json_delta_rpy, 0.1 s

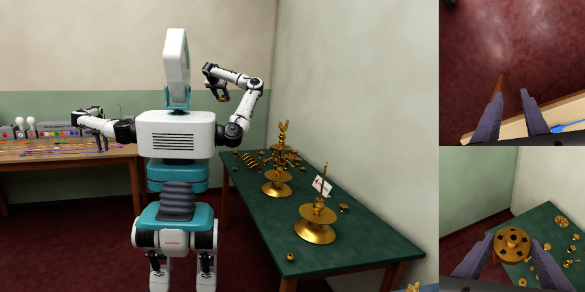R 594 -191 483, 63 -32 -71, -46 -89 0, 66. L 505 589 144, 8 0 -100, 0 100 0, 32. Base. Camera -1020 -210 741, 94 2 -34, 3 -100 2

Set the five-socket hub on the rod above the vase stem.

{"right": {"grip": 0.44}, "base": {"forward": -30.2, "left": 0.5, "turn_left": -2.4}}
